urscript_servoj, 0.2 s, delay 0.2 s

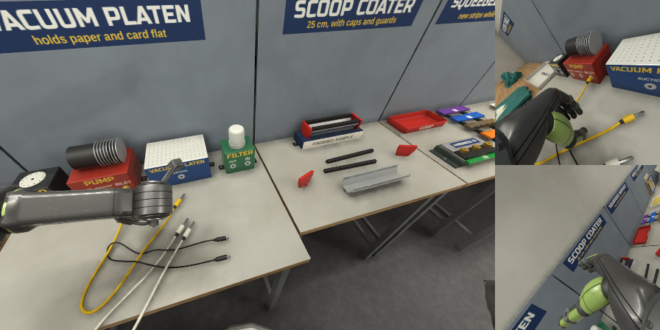R joints 111 52 -55 116 -128 92 -42, 499 -210 1430, 80 56 -19, 57 -82 -3, 96, tips 15 -12 123, 21 106 124, 4 106 125, -13 107 122, -28 104 102. L joints 85 42 -104 122 -134 109 -32, 448 228 918, 22 2 -98, -42 -90 -11, 25, tips 15 -26 124, 21 -66 125, 4 -67 125, -12 -68 121, -27 -69 109. Torso joints 430. Base. Camera 104 -11 1403, 71 -9 -69, -13 -99 0
servoj([1.9327, 0.9013, -0.9622, 2.0209, -2.2393, 1.6026, -0.7333]) # right
rq_move(0) # right
set_thumb([0.015, -0.012, 0.123]) # right
set_index([0.021, 0.106, 0.124]) # right
set_middle([0.004, 0.106, 0.125]) # right
set_ring([-0.013, 0.107, 0.122]) # right
set_little([-0.028, 0.104, 0.102]) # right
servoj([1.4892, 0.7285, -1.8174, 2.1313, -2.3438, 1.9065, -0.5552]) # left
rq_move(188) # left
set_thumb([0.015, -0.026, 0.124]) # left
set_index([0.021, -0.066, 0.125]) # left
set_middle([0.004, -0.067, 0.125]) # left
set_ring([-0.012, -0.068, 0.121]) # left
set_little([-0.027, -0.069, 0.109]) # left
set_torso([0.430])
set_base([0.000, 0.000, 0.0000])

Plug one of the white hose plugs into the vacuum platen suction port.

servoj([1.9302, 0.9030, -0.9623, 2.0252, -2.2405, 1.6022, -0.7308]) # right
servoj([1.5560, 0.5689, -1.9171, 2.0626, -2.1144, 1.7828, -0.5353]) # left
rq_move(187) # left
set_torso([0.431])
set_base([0.000, 0.000, 0.0001])
